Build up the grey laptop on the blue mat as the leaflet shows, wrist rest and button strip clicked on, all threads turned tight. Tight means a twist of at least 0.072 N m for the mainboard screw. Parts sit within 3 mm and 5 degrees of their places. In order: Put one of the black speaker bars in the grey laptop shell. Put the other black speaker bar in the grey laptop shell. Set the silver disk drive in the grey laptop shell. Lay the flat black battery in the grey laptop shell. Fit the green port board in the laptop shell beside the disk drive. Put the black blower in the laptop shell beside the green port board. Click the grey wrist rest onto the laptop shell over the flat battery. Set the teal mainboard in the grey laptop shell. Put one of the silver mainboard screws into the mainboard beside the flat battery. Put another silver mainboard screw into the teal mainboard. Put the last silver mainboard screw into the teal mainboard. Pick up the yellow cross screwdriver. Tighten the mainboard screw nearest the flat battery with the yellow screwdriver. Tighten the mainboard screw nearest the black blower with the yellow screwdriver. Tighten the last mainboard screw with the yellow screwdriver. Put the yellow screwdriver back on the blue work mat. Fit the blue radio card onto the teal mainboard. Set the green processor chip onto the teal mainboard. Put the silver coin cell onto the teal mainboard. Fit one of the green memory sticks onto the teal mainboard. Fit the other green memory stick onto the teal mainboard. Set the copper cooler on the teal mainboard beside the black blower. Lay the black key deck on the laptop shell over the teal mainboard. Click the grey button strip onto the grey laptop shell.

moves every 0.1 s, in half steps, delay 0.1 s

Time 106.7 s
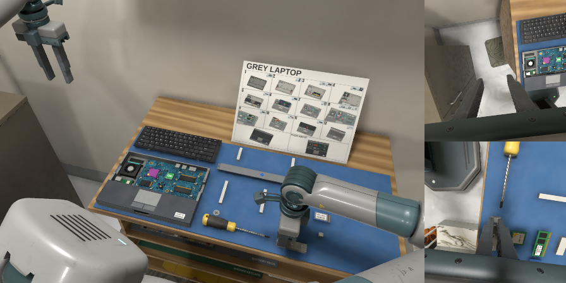C546 R545713358500600500527500596008e616637312 L383637449500600500596499473051e348594376

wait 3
R499468498
R497438499
R483406507
R464398515
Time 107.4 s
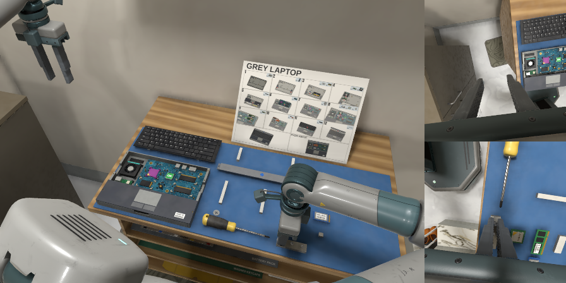C546 R545709358500600500527500596008e616636312 L383637449500600500596499473051e348594376

R432420532e460446590
R405454548
R385486559
R376504563
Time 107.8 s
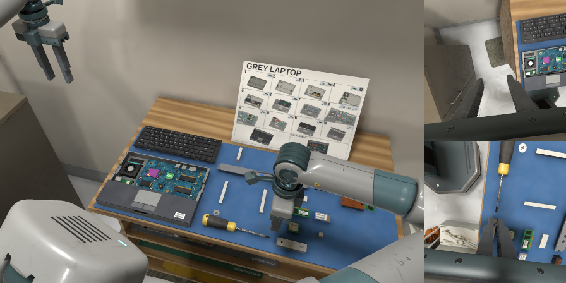C546 R537696363500600500527500596008e611629323 L383636449500600500596500473051e348594376

R373510562
R373512563e401490635
R373512563e393490627
R373512565e389492617
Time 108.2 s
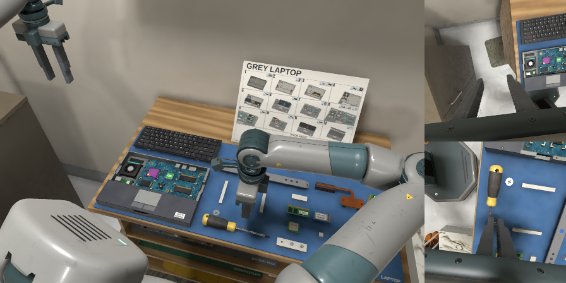C546 R517697373501600499527501596008e597625346 L383637449500600500596500473051e348594375

R374514564
R374514564
R373514563
R373512563
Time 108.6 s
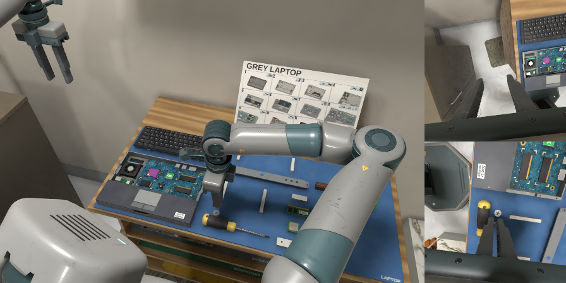C546 R497700383500600499527501596008e579624364 L383637449500600500596499473051e348594375

R375512561e378506574
R376512563
R379512564
R385512559
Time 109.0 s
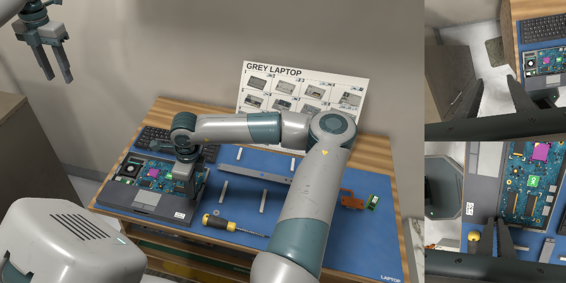C546 R477702393500600499527501596008e559625376 L383637449500600500596499473051e348594375

R405510548
R430506536
R460502520
hold
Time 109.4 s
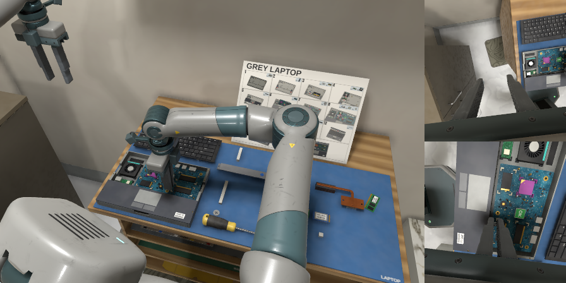C546 R460704402501600499527501596008e542627383 L382637449501600500596499473051e348594375

hold
R500498500
hold
hold
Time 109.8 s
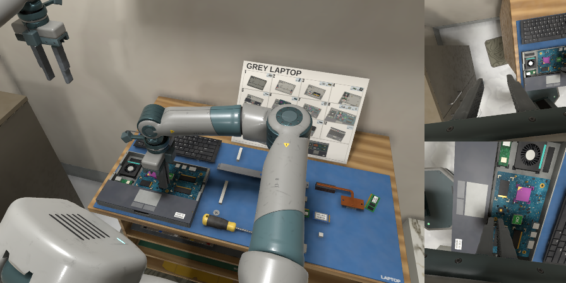C546 R458704403500600500527500596008e540627383 L383637449501600500596499473051e348594375

R501514497
R503530498500502500500
R503540498
R503538498
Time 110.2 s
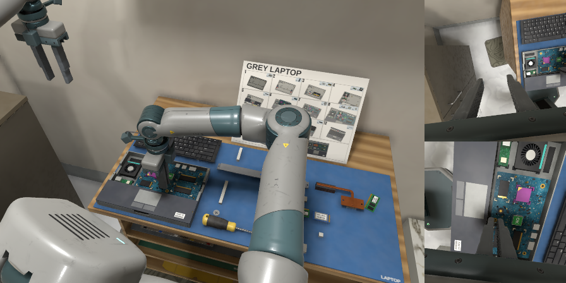C546 R458706403500600500527500596008e540629384 L383637449501600500596499473051e348594375

R501528497
R501520497
R501512497
hold
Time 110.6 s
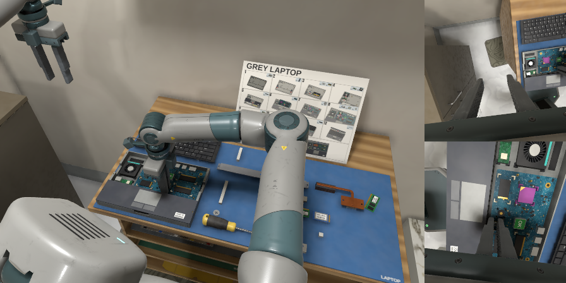C546 R458711403500600500528500596008e540632384 L383637449501600500596499473051e348594375

hold
hold
R503502498
R503496498
hold
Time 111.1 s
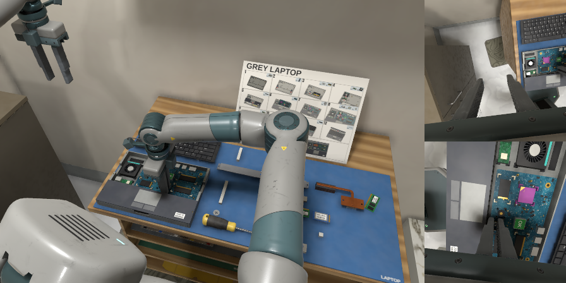C546 R458711403500600500528500596008e540632384 L383637449501600500596499473051e348594375

R505498497
R502504496
R502508496
hold
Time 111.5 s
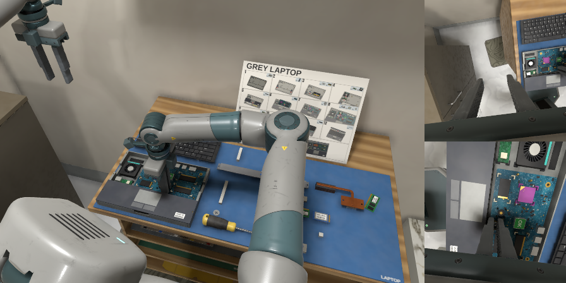C546 R458711403500600500528500596008e540632384 L383637449501600500596499473051e348594375

hold
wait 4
R505500497
hold
hold
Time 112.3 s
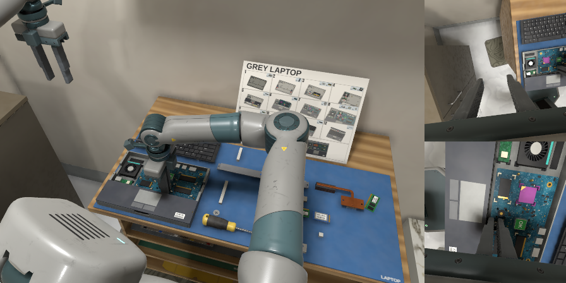C546 R458712403500600500528500596008e540633384 L383637449501600500596499473051e348594375

hold
hold
R505500497500500500510
R505500497500500500505
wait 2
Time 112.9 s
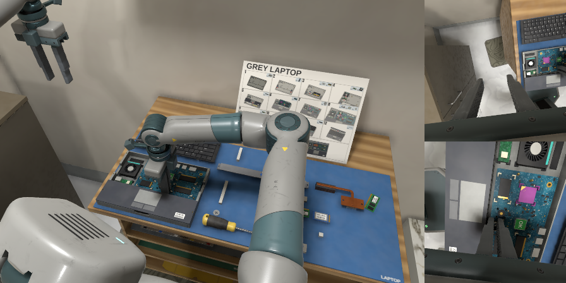C546 R458712403499600500528500596008e541633384 L382637449501600500596499473051e348594375

hold
hold
R499480498
R499450498
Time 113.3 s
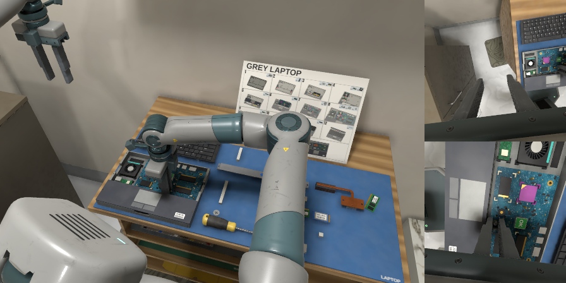C546 R459712403500600500528500596013e541633384 L383637449501600500596499473051e348594375

R513422491
R540408477e540442480
R573422462
R602452447
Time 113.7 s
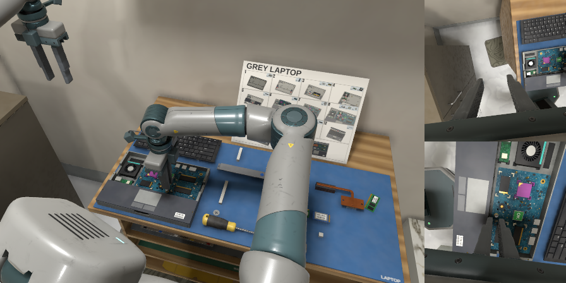C546 R461701401500600500528500596013e543627383 L382637449501600500596499473051e348594375

R621484436499500498507
R631502432
R634510430
R634512430e629510424
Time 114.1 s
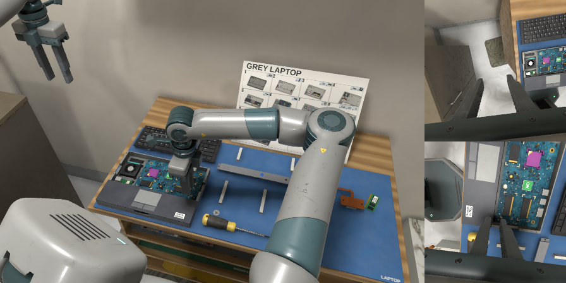C546 R480698392500600500528500596020e560623375 L383637449501600500596499473051e348594375

R636512429e624512415
R634512430e624512405
R634512430e617518398
R632512431e613518389
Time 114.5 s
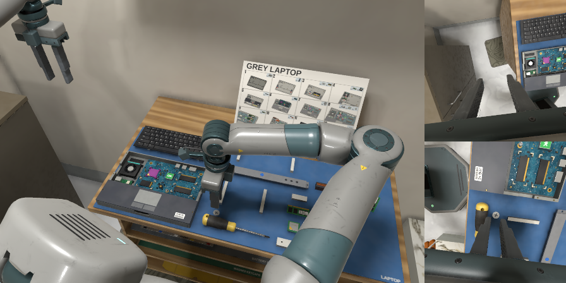C546 R501700382500600500528500596020e581625362 L383637449501600500596499473051e348594375

R632512431
R631512430
R631510430
R633510429
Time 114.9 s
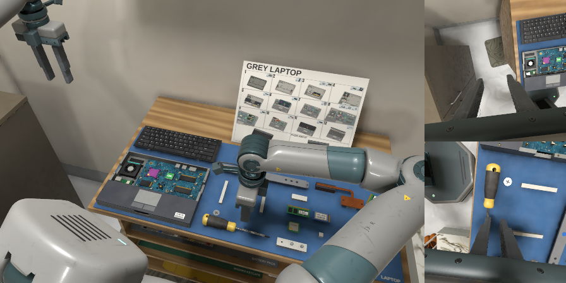C546 R522702371500600500528500596020e599628343 L383637449501600500596499473051e348594375

R631510430
R628512432e569526339
R612510440
R588508452
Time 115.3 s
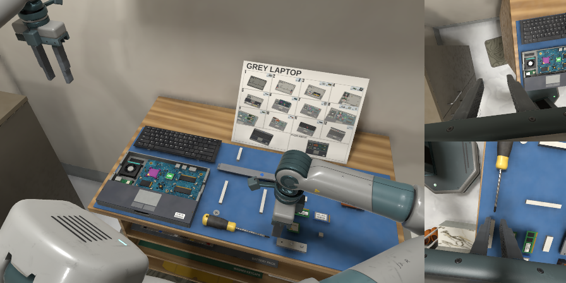C546 R543704361500600500528500596020e613633318 L383636449500600500596499473051e348594375

R558504468
R531502481
hold
hold
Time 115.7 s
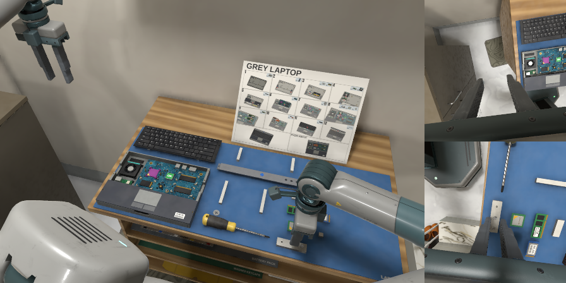C546 R553705356500600500528500596020e618636302 L383636449500600500596499473051e348594376

hold
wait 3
R497498499
hold
hold
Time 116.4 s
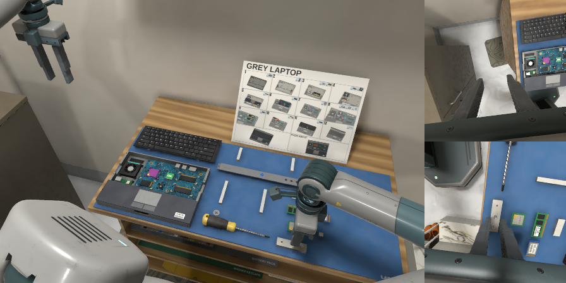C546 R553705356500600500528500596020e618636302 L383636449500600500596499473051e348594376

R497516499
R494532499501498502500
R496542498
R496540498
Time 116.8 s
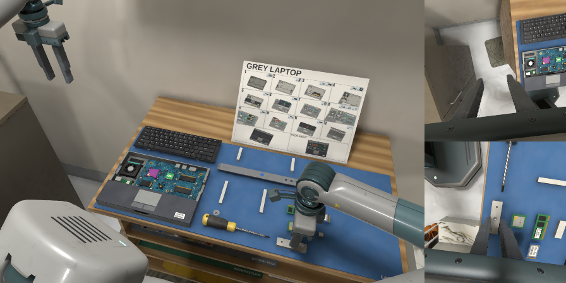C546 R552708356500600500527500596020e618637303 L383636449500600500596499473051e348594376

R499526498
hold
hold
hold
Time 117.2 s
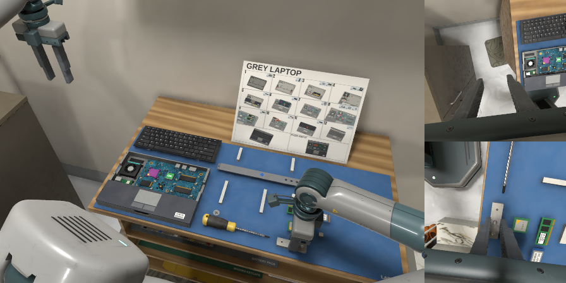C546 R552712356499600500527500596020e618639303 L383636449500600500596499473051e348594376

R499498498500500500480
hold
hold
hold
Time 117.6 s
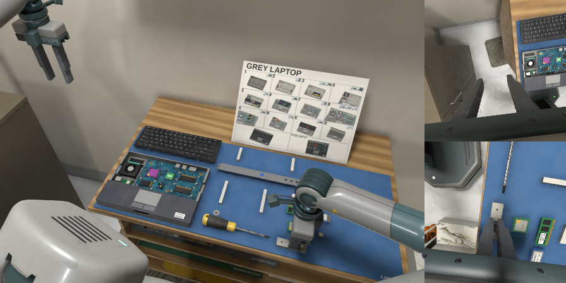C546 R552713356499600500527500596008e618639302 L383636449500600500596499473051e348594376

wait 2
R499466498
R496432501
R486404512502494499500
R471398525500484500500e485458552
R446426549499464498500e472454594
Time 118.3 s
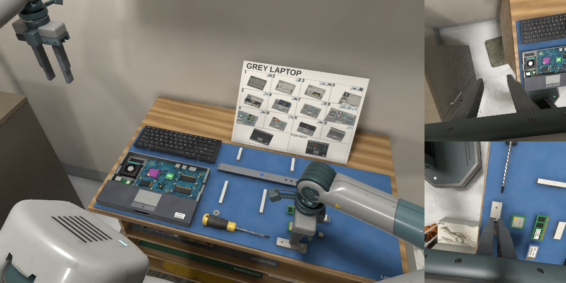C546 R552705357499600500527500596008e618637303 L383636449500600500596500473051e348594376

R423458572499448498500e457458629
R404490590500434500500e442466649
R395504601500428500500
R391512603501426502500
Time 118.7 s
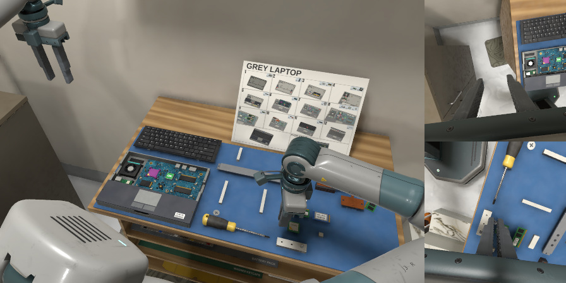C546 R542696366500600500503500600008e613630320 L383637449500600500596500473051e348594376

R390514604501426502500
R390514604503426501500
R388514606503426501500
R388514606503426501500e398504620
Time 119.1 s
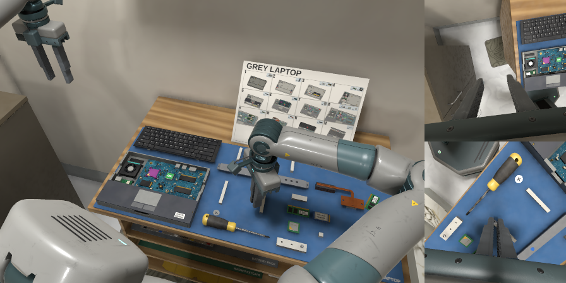C546 R525698383500600499463501593008e599628343 L383637449500600500596500473051e348594375

R388514606501426502500e394506611
R391514606501426502500e389506603
R391516606503426501500
R393516605503426501500
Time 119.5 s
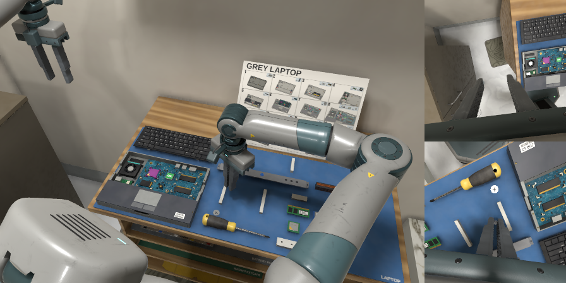C546 R507701400500600499429501571008e583628361 L383637449500600500596500473051e348594375

R396514600504430502500
R414510583504440502500
R436508563503456501500
R463504538503472501500
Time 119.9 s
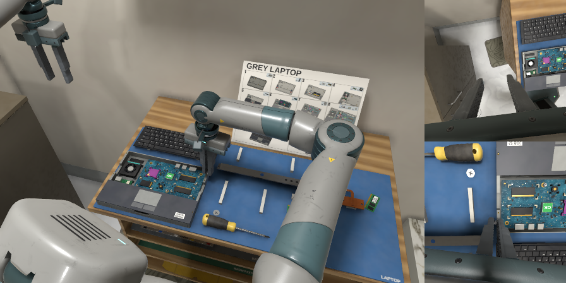C546 R490703416500600499408500539008e564631374 L383637449501600500596499473051e348594375

hold
hold
hold
hold
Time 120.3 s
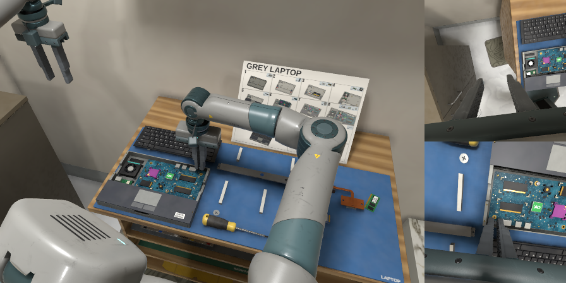C546 R485704421500600500404500527008e559632377 L383637449501600500596499473051e348594375

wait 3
R503498498
hold
R503498498
hold
hold
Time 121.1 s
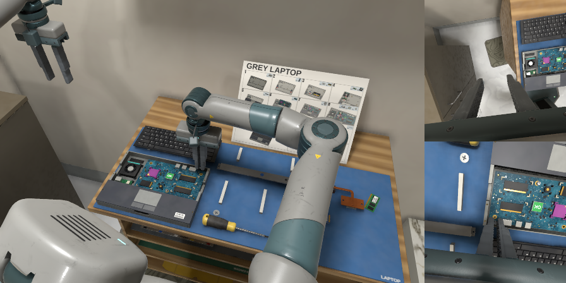C546 R486704421500600500404500527008e559632377 L383637449501600500596499473051e348594375

R502516496
R502530496
R502540496498500501500
R503536498
R502528499
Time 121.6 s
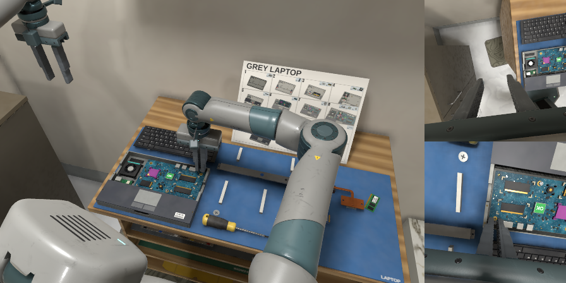C546 R486707420500600500404500527008e559634377 L383637449501600500596499473051e348594375

R502522499
hold
hold
hold
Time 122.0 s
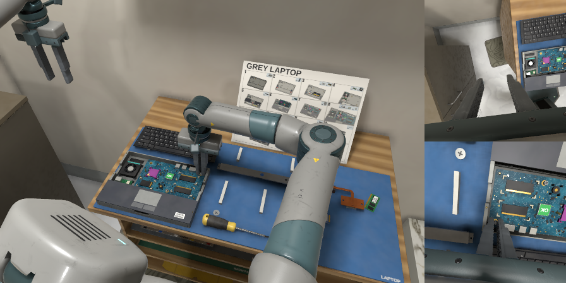C546 R486712420499600499404500527008e559637377 L383637449501600500596499473051e348594375

hold
R501500497500500500510
R501500497500500500505
hold
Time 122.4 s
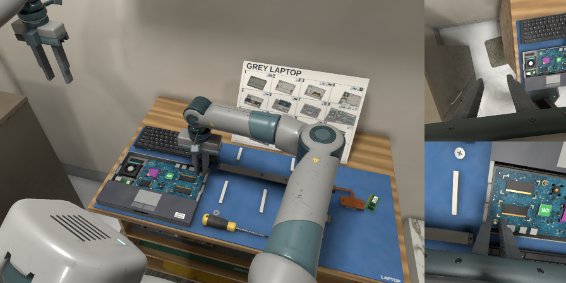C546 R486712420499600499404499527014e559637377 L383637449501600500596499473051e348594375

hold
R502480499
R502452499
R509424492502504499500
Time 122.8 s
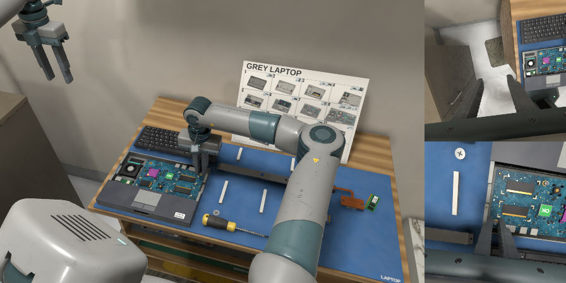C546 R486711420499600499404500527013e559637377 L383637449501600500596499473051e348594375

R521410478500512500500e517444486
R542422459500526500500e544452472
R566450438500542500500e572468456
R587480419500554500507e591486442
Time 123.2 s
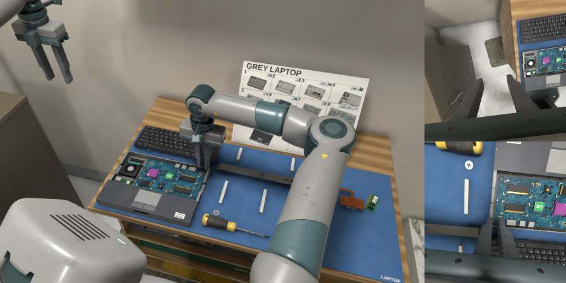C546 R490699417499600500406500535013e562629375 L383637449501600500596499473051e348594375

R599500408499562498500
R605508402499564498500
R604512400498566501500
R605512399498566501500
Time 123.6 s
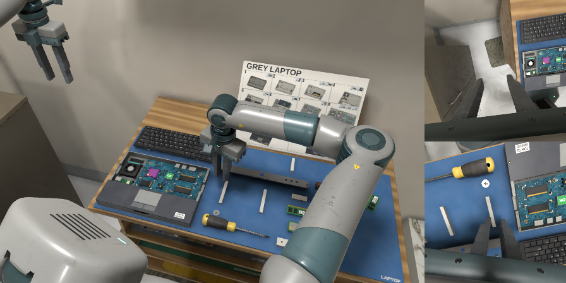C546 R505698403500600500422500563020e578627365 L383637449501600500596499473051e348594375

R605512399498566501500
R606512401499566498500e593508395
R605512402499566498500
R604512400499566498500
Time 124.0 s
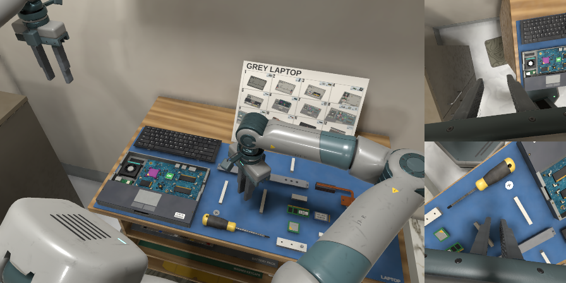C546 R522700388499600501450499587020e595629349 L383637449501600500596499473051e348594375

R604512400497566499500
R604512400497566499500
R604512400498566501500
R602512401500564500500
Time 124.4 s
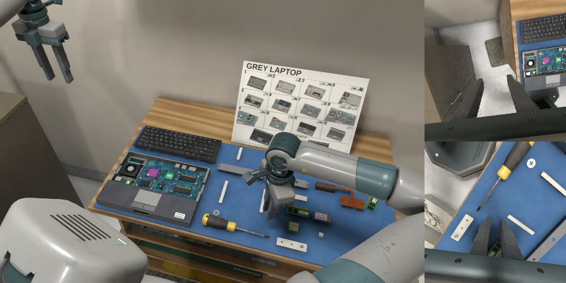C546 R539703373499600500484500599020e609632329 L383636449501600500596499473051e348594375

R602510404499562498500
R589508415499556498500
R570506433499544498500
R546504454499530498500
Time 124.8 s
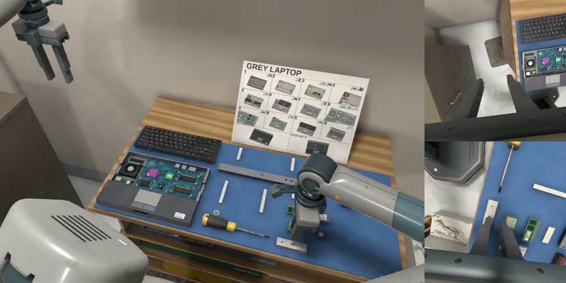C546 R554704359499600501518500598020e618636305 L383636449500600500596499473051e348594376

R524502474
hold
hold
hold
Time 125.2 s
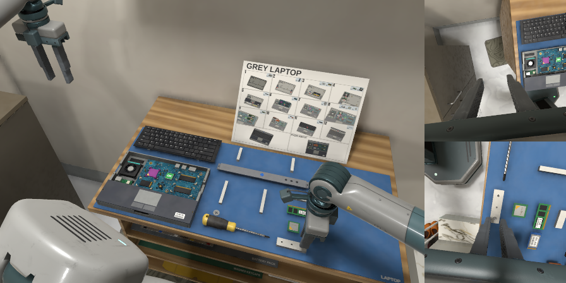C546 R559705354500600500527500596020e620638295 L383637449500600500596499473051e348594376

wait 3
R497498499
hold
hold
R496516498
R496534498
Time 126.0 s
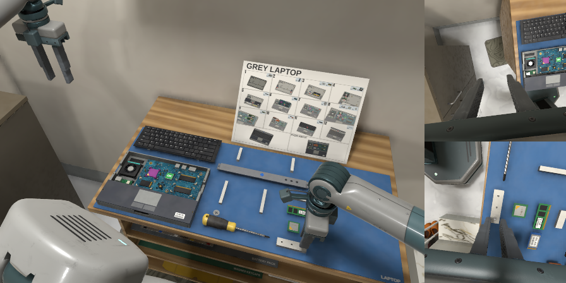C546 R559705355500600500527500596020e620638295 L383636449500600500596499473051e348594376

R496544498
R498540497
R499526498
R499512498
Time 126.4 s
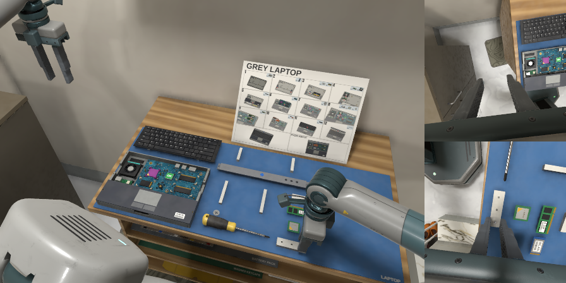C546 R558711354500600500527500596020e620640296 L383636449500600500596499473051e348594376

hold
hold
R499498498500500500480
hold
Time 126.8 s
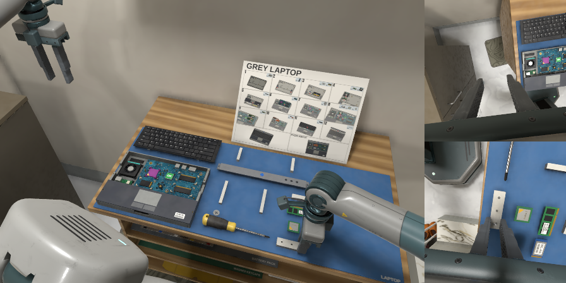C546 R558713354500600500527500596020e620640296 L383636449500600500596499473051e348594376

hold
hold
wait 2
R499466498
R496432501e497478507
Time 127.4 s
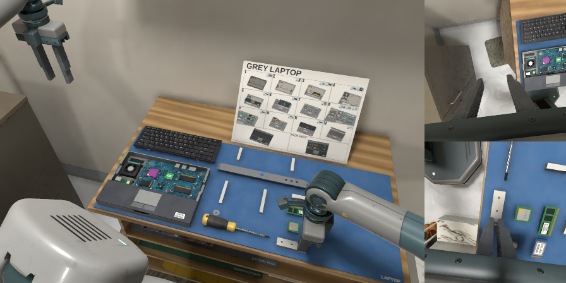C546 R559713354500600500527500596008e620640296 L383636449500600500596499473051e348594376

R479402512e496466529
R456394525e488454564
R425422546e473452613
R400456566e460454646
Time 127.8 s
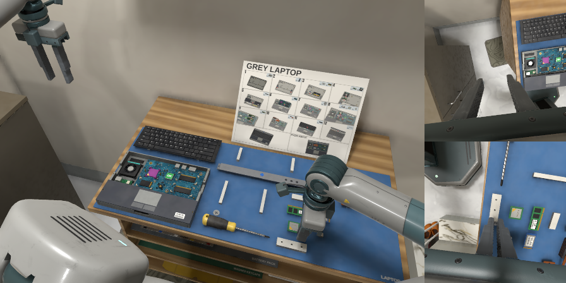C546 R555699357500600500527500596008e619636299 L383636449500600500596500473051e348594376

R382488578e446464665
R375502583e433470667
R372508582e424478661
R371508581e414482654
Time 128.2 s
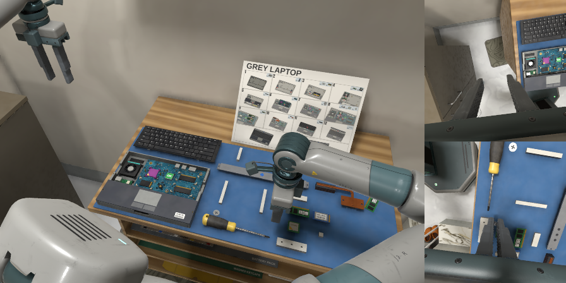C546 R537696369501600499527501596008e611629323 L383637450500600500596500473051e348594376

R372508582e405484645
R372508582e397486636
R373510584
R373510584
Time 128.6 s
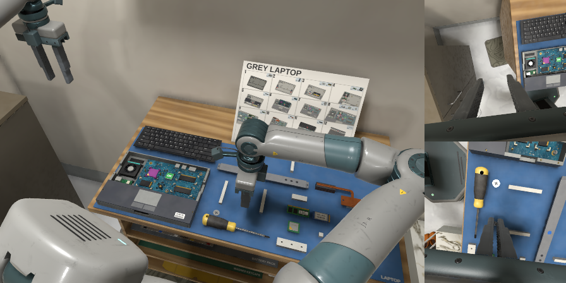C546 R517698382501600499527501596008e597626346 L383637449500600500596500473051e348594375

R373510584
R373508584
R374508581e378502591
R374508581
